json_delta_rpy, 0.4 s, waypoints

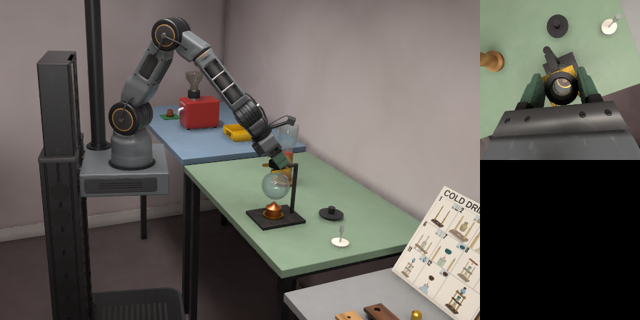R 527 -197 993, 61 -1 -79, 0 -100 1, 55. Base. Camera 76 -1723 1578, 19 92 -35, 98 -19 5

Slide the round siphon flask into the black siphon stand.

{"arm": {"position": {"x": 0.3, "y": 0.0, "z": -0.1}, "rotation": {"roll": 0.1, "pitch": 0.0, "yaw": 0.0}, "grip": 0.70}}
